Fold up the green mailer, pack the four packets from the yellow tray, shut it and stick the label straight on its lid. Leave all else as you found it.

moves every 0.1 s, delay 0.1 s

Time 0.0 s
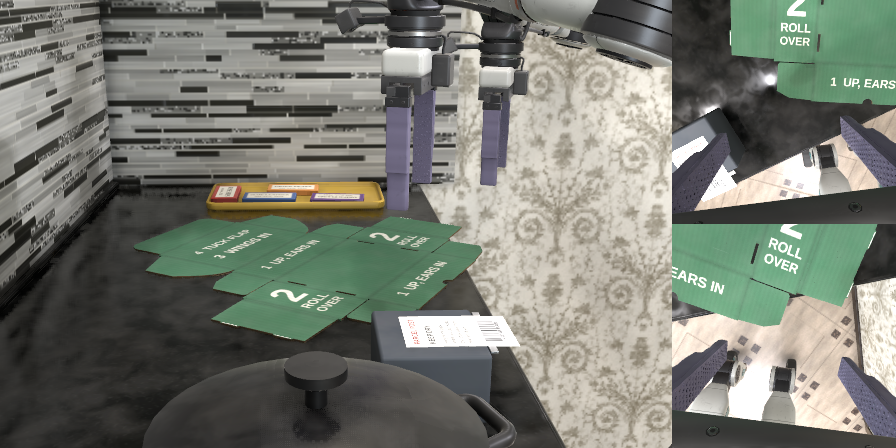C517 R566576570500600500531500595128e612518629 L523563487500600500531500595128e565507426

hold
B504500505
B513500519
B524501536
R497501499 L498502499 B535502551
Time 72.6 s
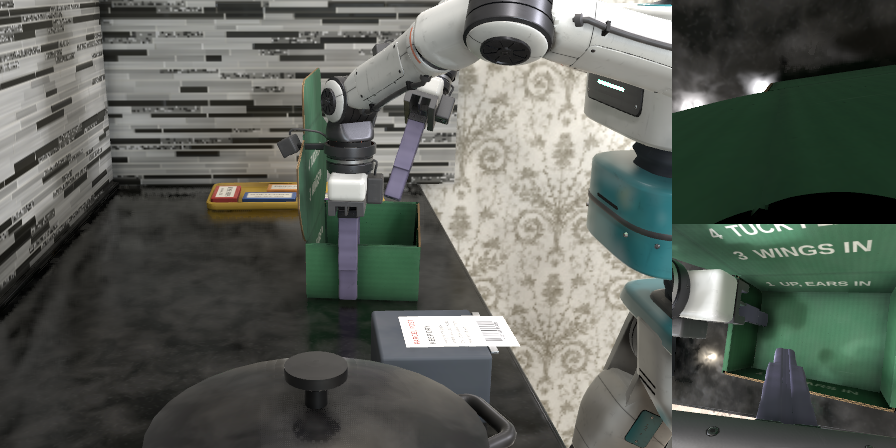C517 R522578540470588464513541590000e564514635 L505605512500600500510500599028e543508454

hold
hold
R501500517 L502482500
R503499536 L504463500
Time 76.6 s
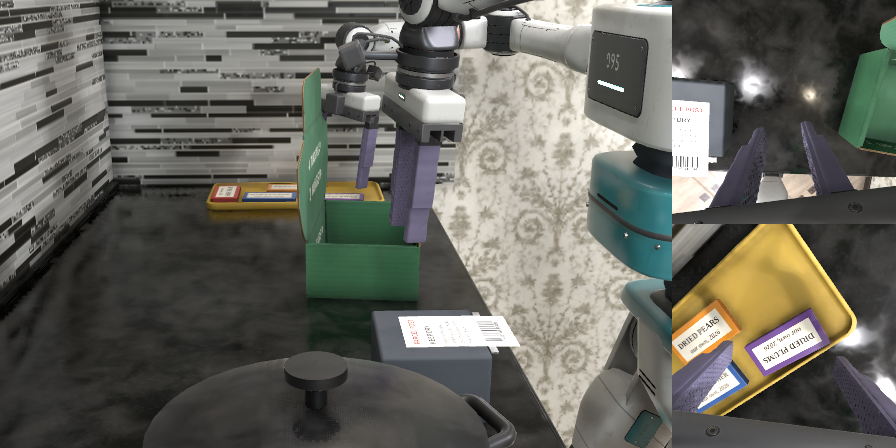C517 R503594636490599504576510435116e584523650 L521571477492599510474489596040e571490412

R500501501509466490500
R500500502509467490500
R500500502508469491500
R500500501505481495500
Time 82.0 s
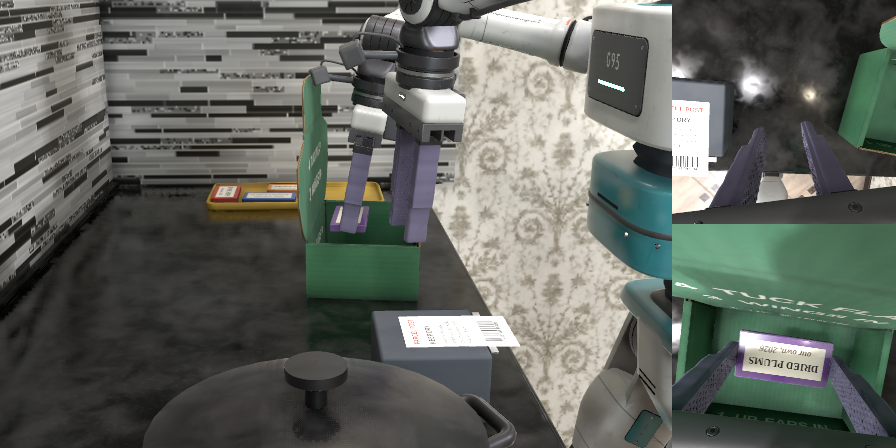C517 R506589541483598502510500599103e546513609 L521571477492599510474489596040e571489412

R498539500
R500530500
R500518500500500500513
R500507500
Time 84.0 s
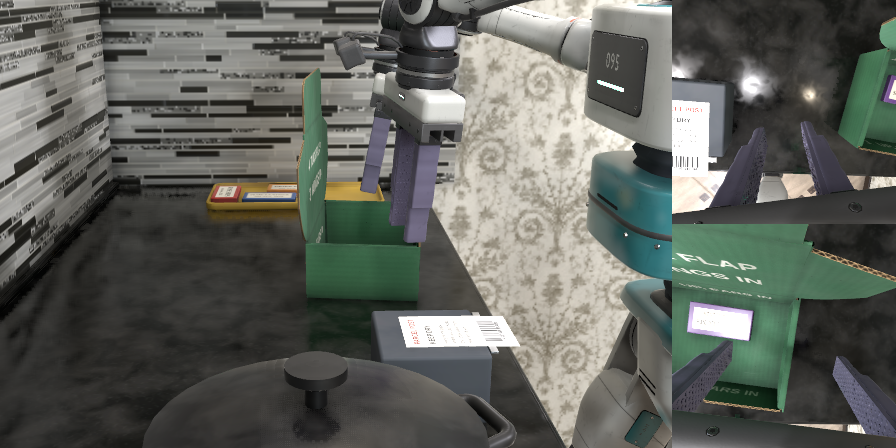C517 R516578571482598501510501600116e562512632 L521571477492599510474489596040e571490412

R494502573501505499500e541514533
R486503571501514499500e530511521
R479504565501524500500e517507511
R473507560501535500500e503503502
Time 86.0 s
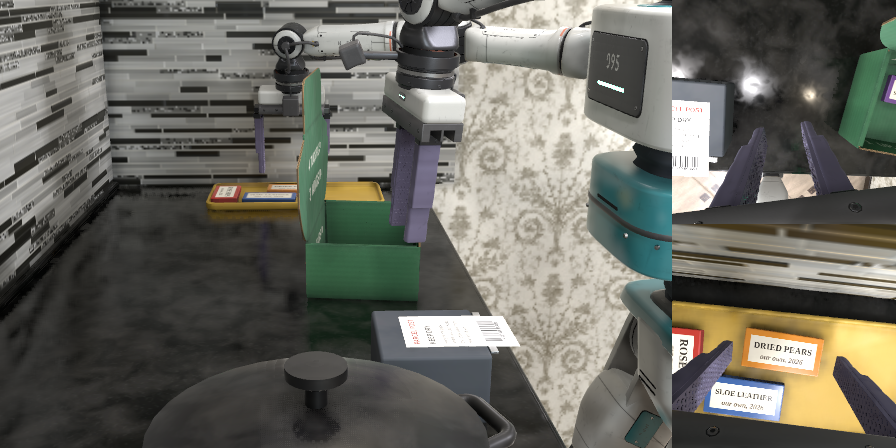C517 R480594656500598517600501498116e553526624 L521571476492599510474489596040e571490412

R499521500
R499518500500500500497
R499513500
R499509499
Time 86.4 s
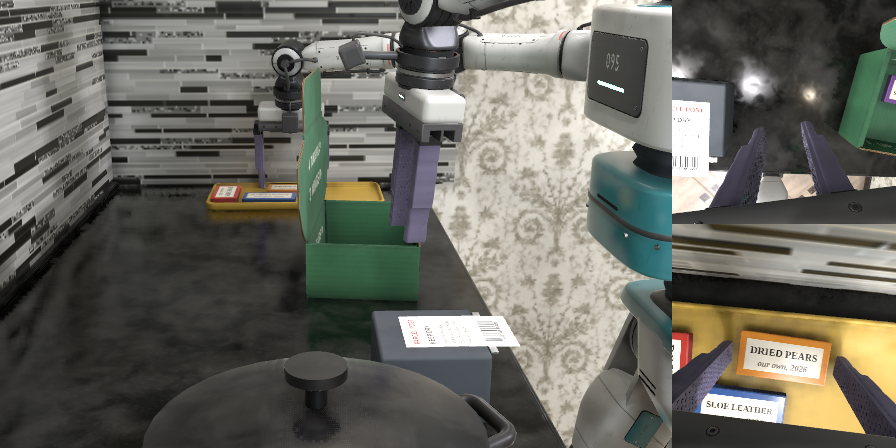C517 R480603656500598518600500497116e552530623 L521571476492599510474489596040e571490412

R500505500
hold
R500500500500500500497
hold
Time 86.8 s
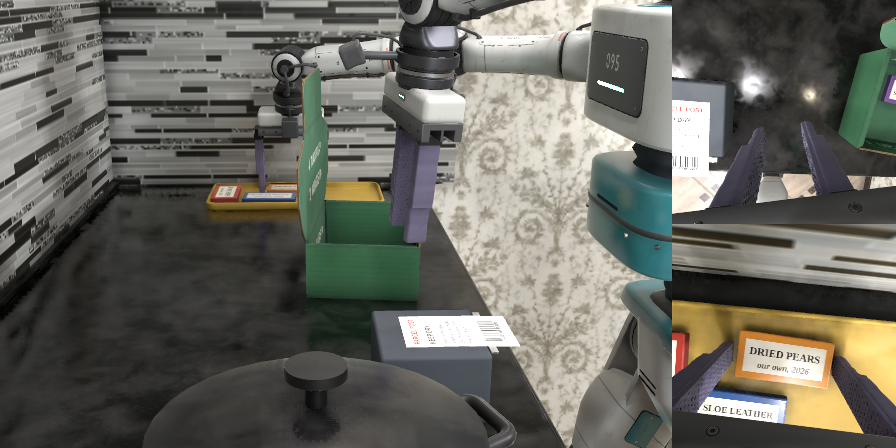C517 R480605656500598518600500497110e552531622 L521571476492599510474489596040e571490412

R500499500500500500497
hold
R500500500500500500497
hold
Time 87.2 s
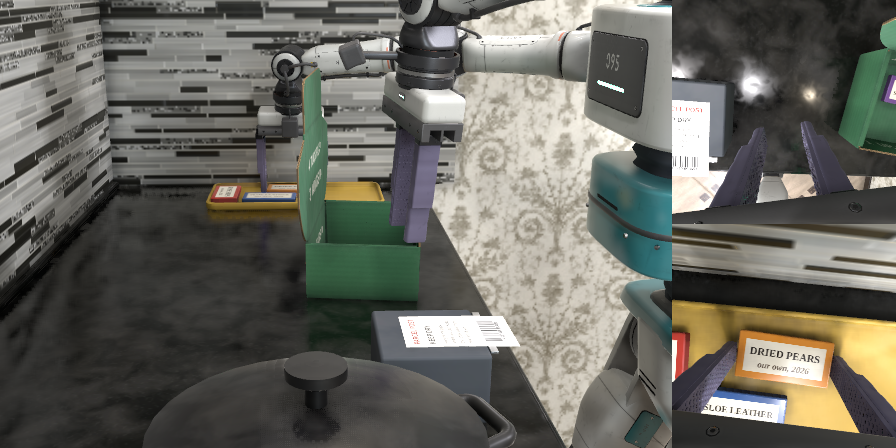C517 R480604656500598518600500497105e552531622 L521571476492599510474489596040e571490412

R500500500500500500497
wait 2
R500498500
R503486497
R505473492500499500500
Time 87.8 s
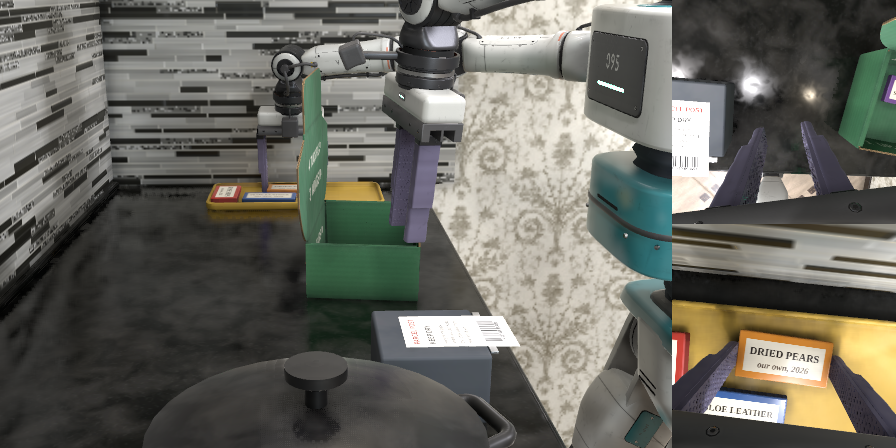C517 R480604656500598518600500497103e552531622 L521572476492599510474489596040e571490412

R510468485500493500500
R514470479500487500500
R518474475500484499500
R524480466499480499500e529485525
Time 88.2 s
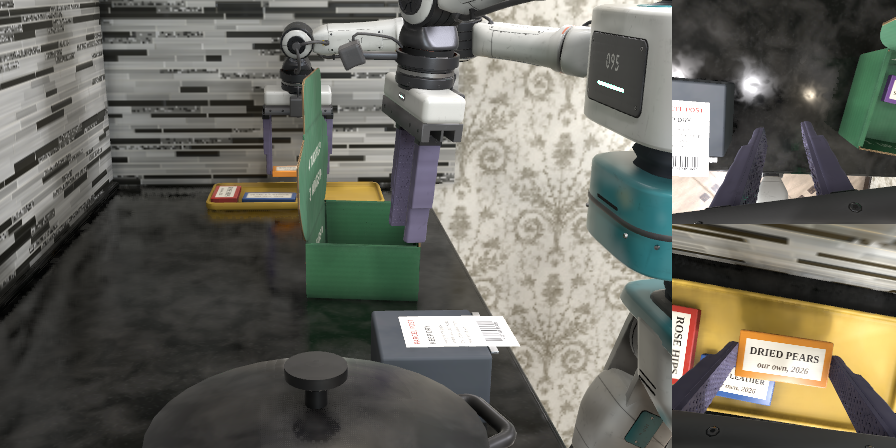C517 R484592650498598518600501508103e560523633 L521572476492599510474489596040e571490412

R528486458499477499500e529488523
R533489451500475499500
R537489445500472499500
R538488441499470499500
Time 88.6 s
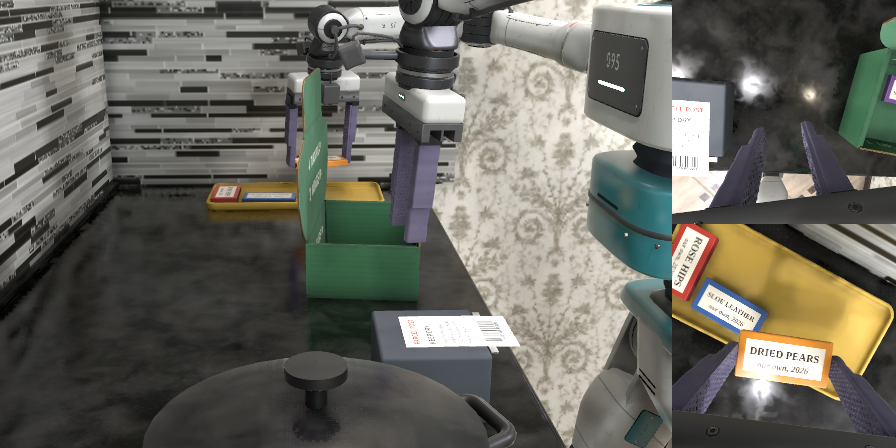C517 R496585632492598517592500540103e573518643 L521572476493599510474489596040e571490412

R537488440499470499500
R533491437499469499500
R527495433499469498500e491492493
R522498430499469498500e481488485
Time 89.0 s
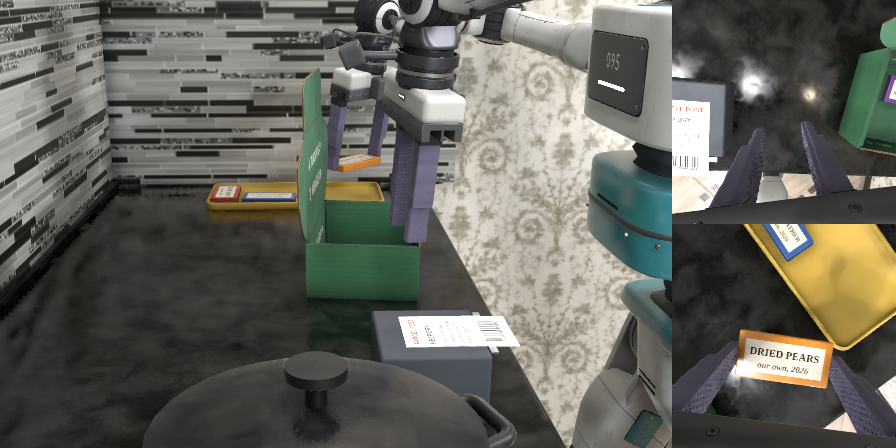C517 R511580606485598512565500576103e579517646 L521571476493599510474489596040e571490412

R518500428500469499500
R513502428500471499500
R508504427499475499500
R504505429499484499500e462492458
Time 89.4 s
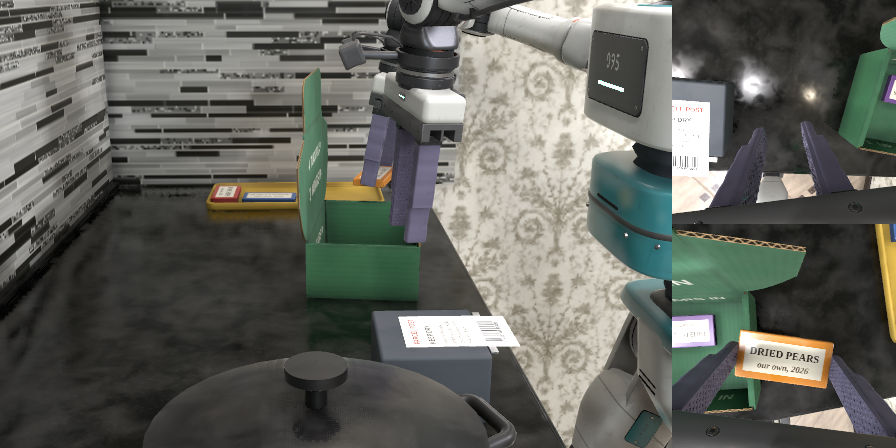C517 R519579576482598506525499597103e568513637 L521571476492599509474489596040e571490412

R503505432499493499500e464491452
R502504441e470494454
R501503452e478497461
R501503470
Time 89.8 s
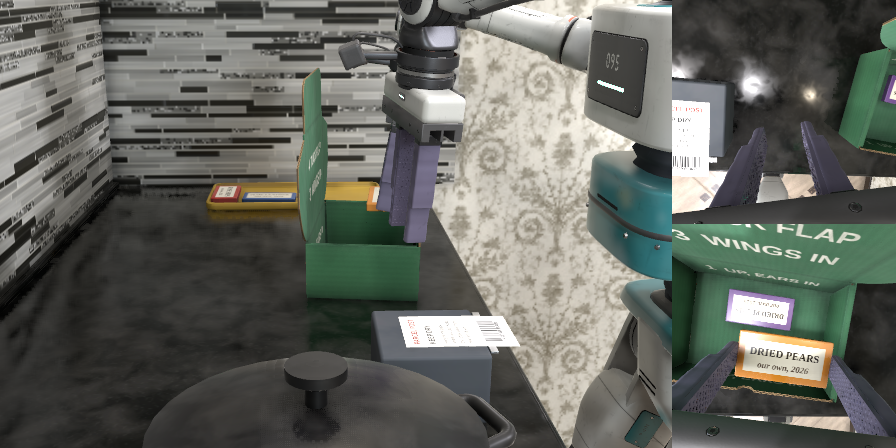C517 R520581547483599503510499600103e552509617 L521571476492599509474489596040e571489412

R501501487
hold
hold
R499500501
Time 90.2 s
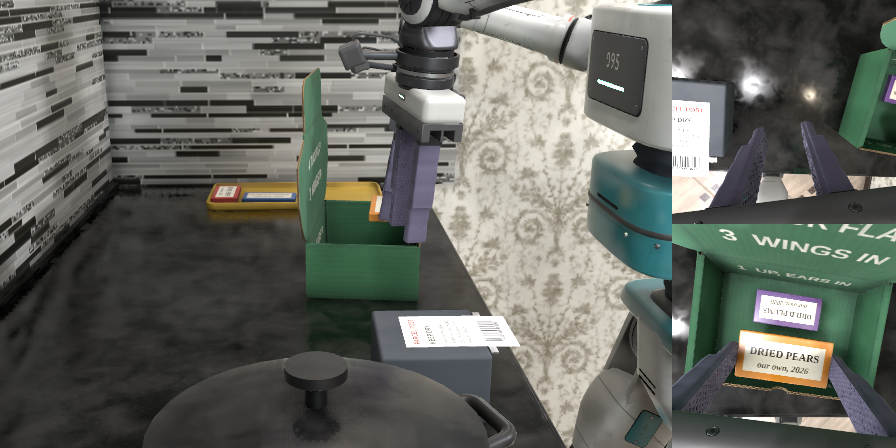C517 R521582539483599503510499599103e548509610 L521572476492599510474489596040e571489412

hold
R500504500
R499518500
R498532500
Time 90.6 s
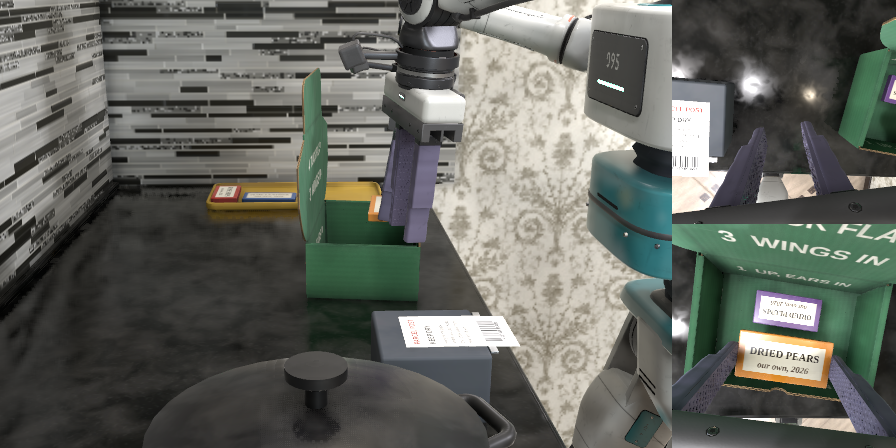C517 R520583539483598502510500599103e548509611 L521571476492599510474489596040e571490412

R498541501
R499542500
R500534500499500501500
R500523500499500501513
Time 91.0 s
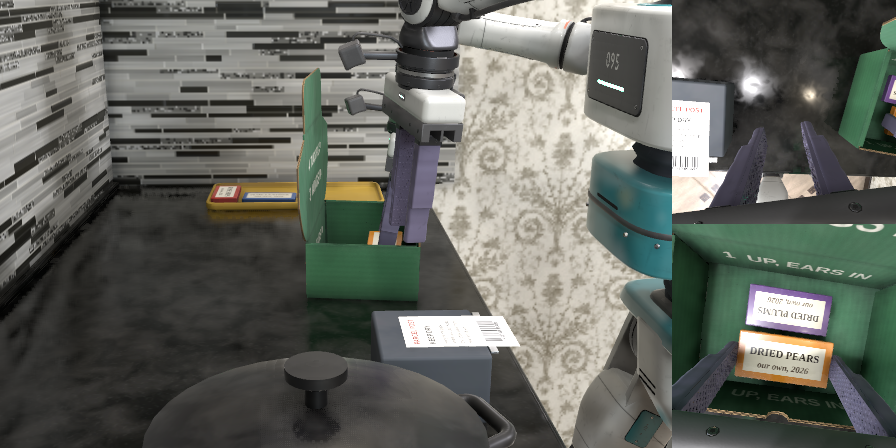C517 R520599539483599502510499599103e546518610 L521572476492599510474489596040e571490412

R500511500500500500500
hold
hold
hold
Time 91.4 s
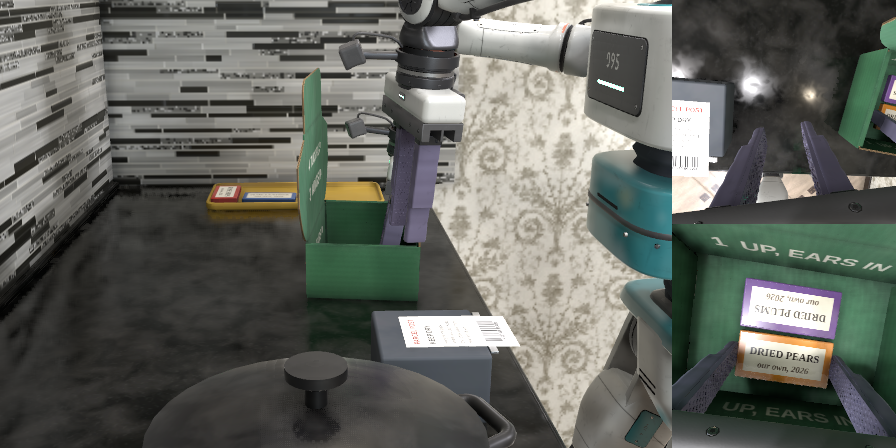C517 R520605539483598502510500599103e546521610 L521571476492599510474489596040e571489412

hold
R500499500
R500497500
R500491500
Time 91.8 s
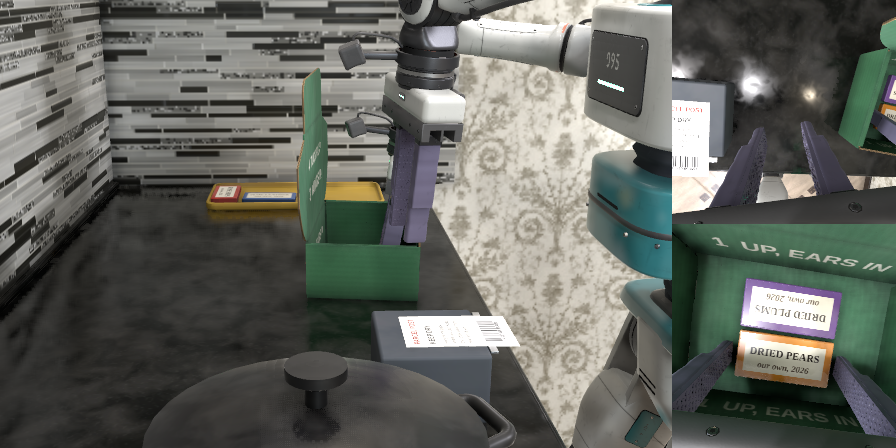C517 R520605539483598502510500599116e546521610 L521571476492599510474489596040e571490412

R501476500e503485502
R503462502e506477504
R503450506
R502448516
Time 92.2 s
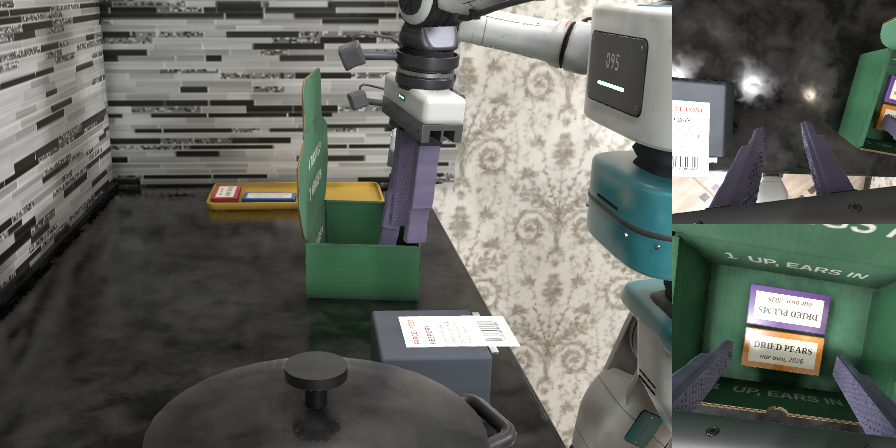C517 R520595539482598502510500599116e547515611 L521572476492599510474489596040e571490412

R501464540
R498483561
R497495571
R495499572e543511550
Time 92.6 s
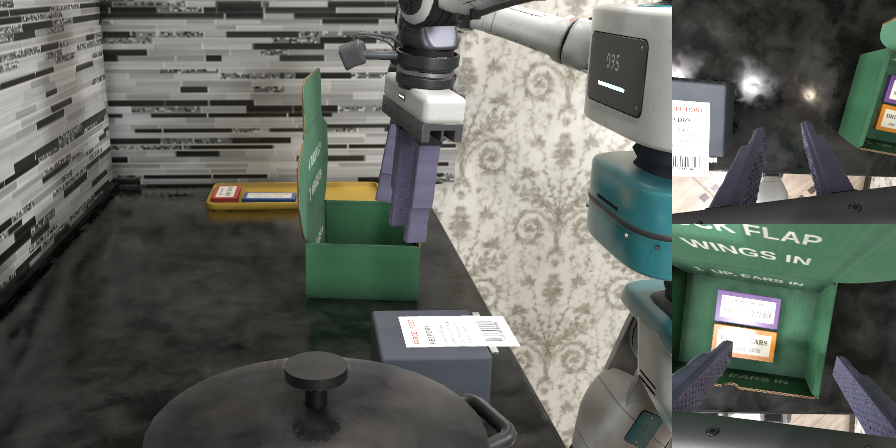C517 R520579559482598501510501599116e557510625 L521571476492599510474489596040e571490412

R492501572e544510542
R489501570501502500500
R486502564499509501500
R483502556496517502500
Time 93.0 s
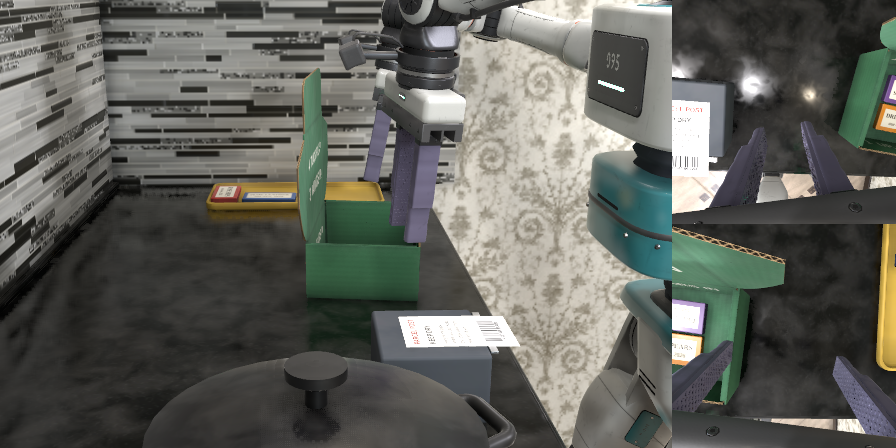C517 R517579590482598501513501599116e576516645 L521571476492599510474489596040e571490412

R481502545493527503500
R480503536491536504500
R476504528490539505500
R472504524489540505500
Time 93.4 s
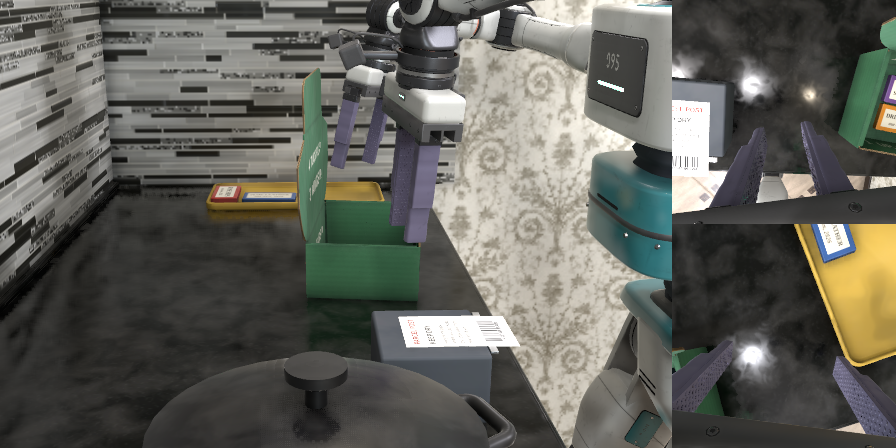C517 R508580609477597498554514583116e586521651 L521571476492599510474489596040e571490412

R469504522489539505500e496499498
R467505520489539505500
R467505519489539505500
R468506519489539505500
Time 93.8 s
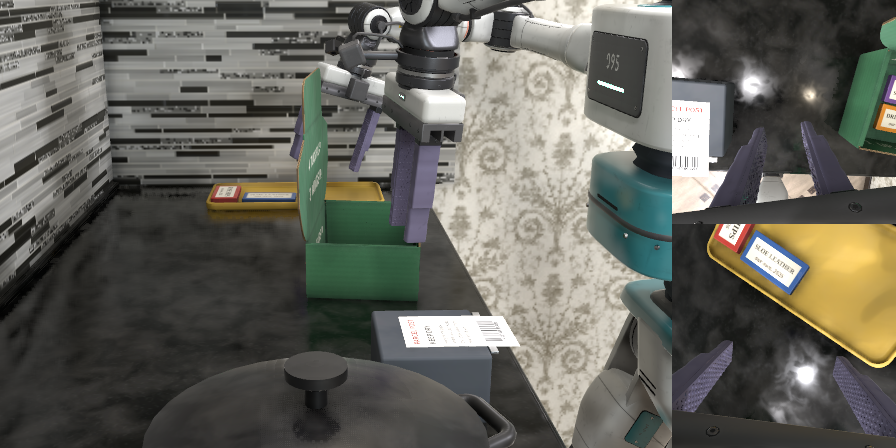C517 R495582618469595498589530535116e585521650 L521571476492599510474489596040e571490412

R468505519487538504500
R467505519485538504500
R467505519484537505500
R468505519483536505500
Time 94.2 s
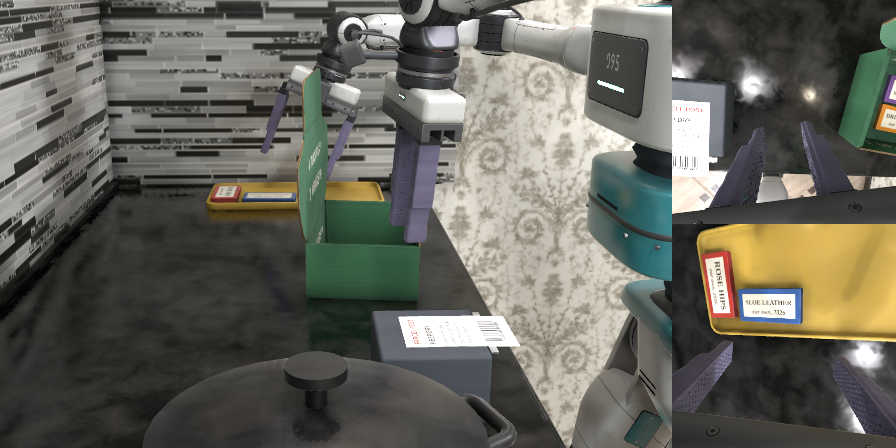C517 R480585627463593498590536474116e579523647 L521571476492599510474489596040e571490412

R468505519482536505500e486503492
R467505518481536505500e484501490
R467506519481537505500
R468507519482537504500
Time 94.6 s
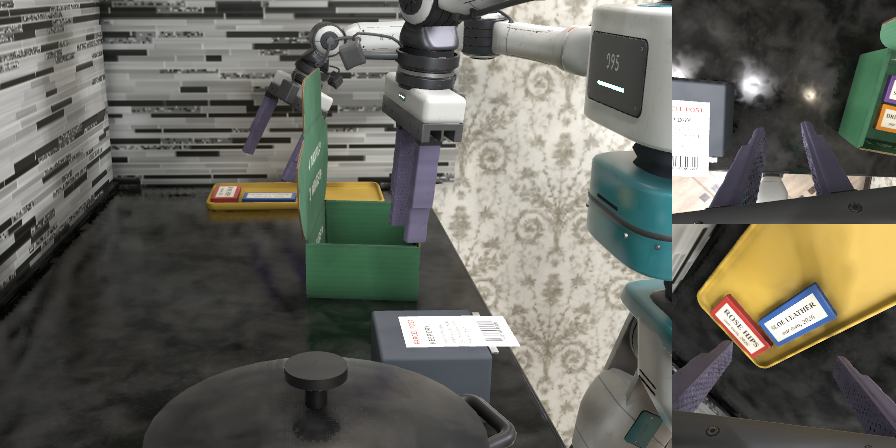C517 R466587636455589496558525422116e573524644 L521572476492599510474489596040e571490412

R468508519482536504500
R469510518483533504500
R470511517489524504500
R474509515494514502500
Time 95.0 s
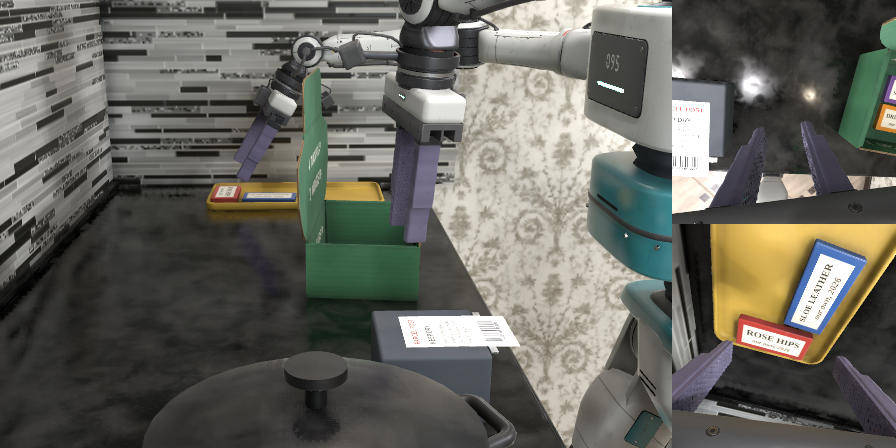C517 R453591644448586498510503401116e563528636 L521571476492599510474489596040e571490412

R485505508498506501500
hold
hold
hold
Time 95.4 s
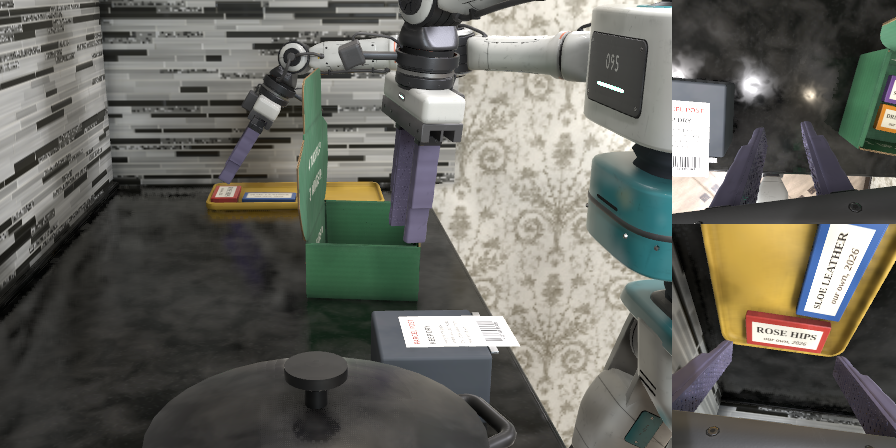C517 R447593647447585499501500400116e555531628 L521571476492599510474489596040e571490412

hold
R499502500
R498510500
R497519499
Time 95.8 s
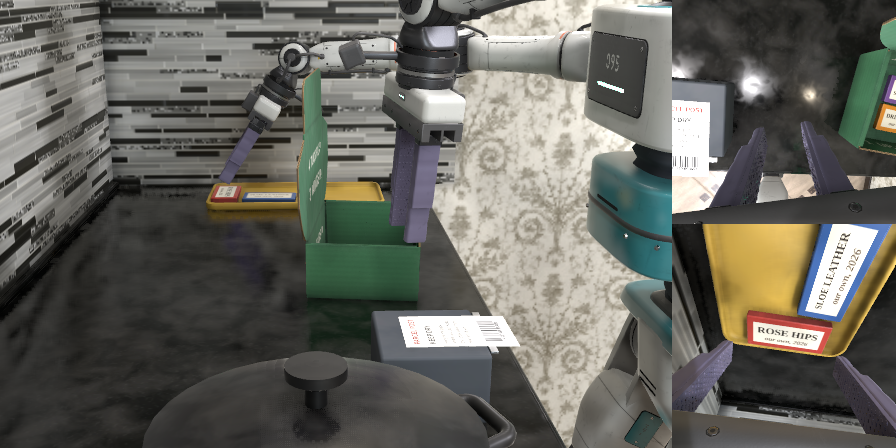C517 R447594647447585500502500400116e556531628 L521571476492599510474489596040e571490412

R498521499
R499518499499500500497
R500513501
R500508500
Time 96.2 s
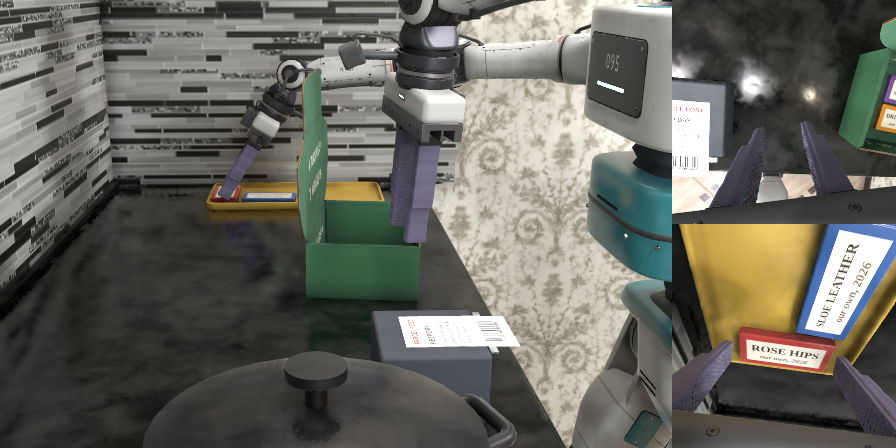C517 R447602647447585499502500400116e553536624 L521571476492599510474489596040e571490412

R500504500501500500497
hold
R500500500500500500497
hold
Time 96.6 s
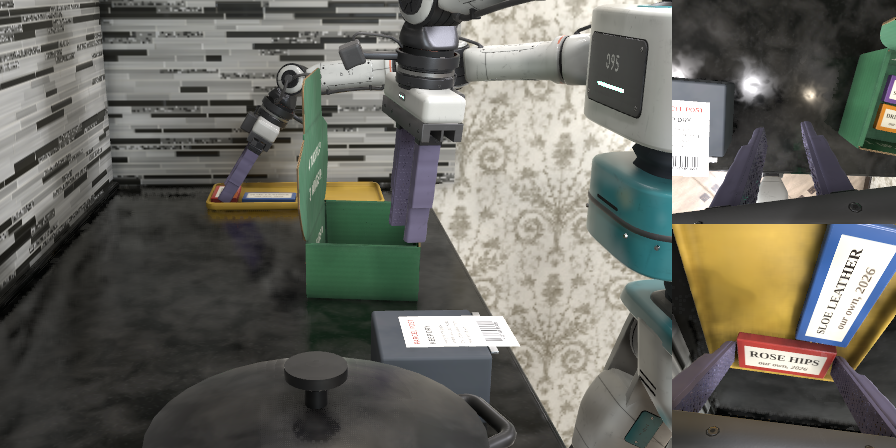C517 R447603647447585499502500400111e553537624 L521571476492599510474489596040e571490412

R500500500500500500497
hold
R500500500500500500497
hold
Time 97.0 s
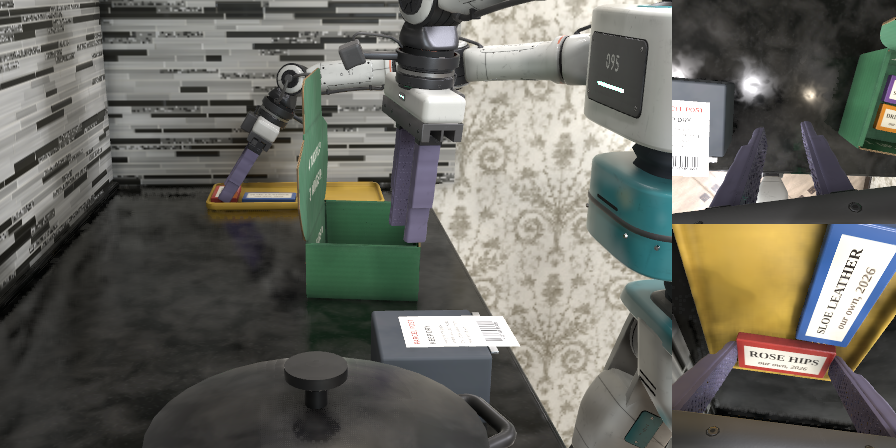C517 R446603647447585499502500400104e553537624 L521571476492599510474489596040e571490412

hold
R501498499
R505486497
R511473494
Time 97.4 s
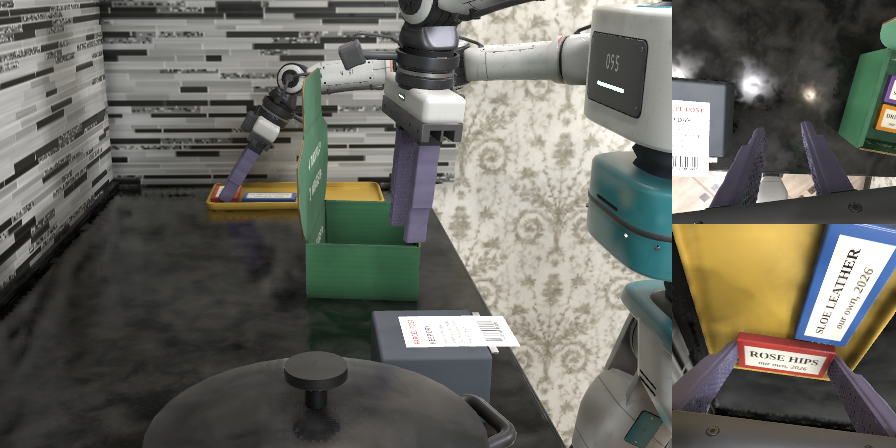C517 R447603647447585499502500400103e554537624 L521572476492599510474489596040e571490412

R520470490
R526473485
R531477481499501500500
R539483476
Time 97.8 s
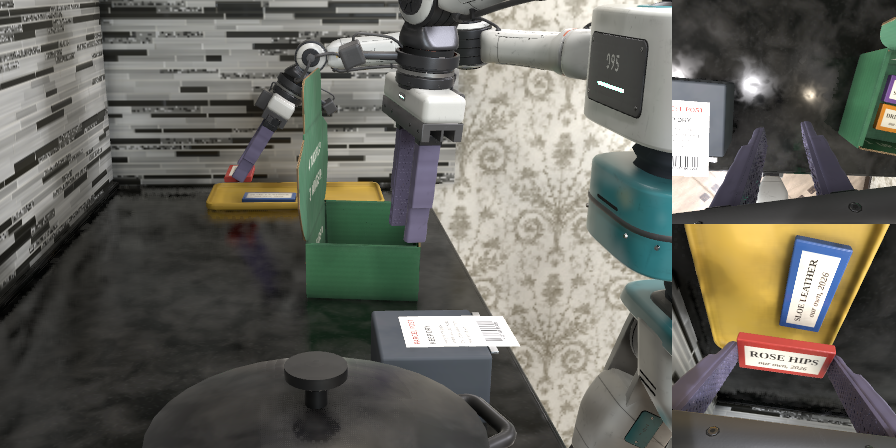C517 R456590641447585500501500400103e565528638 L521572476493599510474489596040e571490412

R546489473500501499500
R553491469500502499500
R558491465
R560490464499502500500
